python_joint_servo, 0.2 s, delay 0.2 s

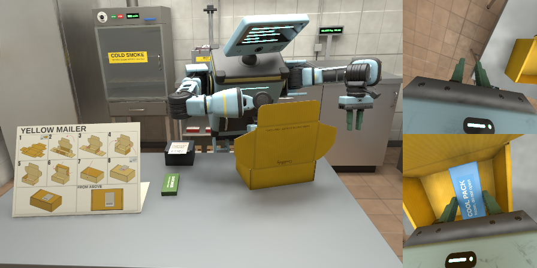R joints 119 20 -86 102 -106 90 -105, 523 -35 91, 26 2 -97, 10 -99 0, 57. L joints 137 64 -94 112 -86 91 -133, 498 328 170, 17 -1 -99, -1 -100 1, 24. Torso joints 352. Base. Camera 1484 -357 583, -92 8 -37, 10 99 -4
right.servo_j([2.072, 0.351, -1.497, 1.780, -1.847, 1.576, -1.825])
right.gripper.move(0.057)
left.servo_j([2.399, 1.118, -1.639, 1.955, -1.500, 1.582, -2.317])
left.gripper.move(0.024)
torso.move(0.352)
base.move(0.000, 0.000, 0.000)

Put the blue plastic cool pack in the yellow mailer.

right.servo_j([1.980, 0.348, -1.565, 1.758, -1.952, 1.490, -1.820])
right.gripper.move(0.053)
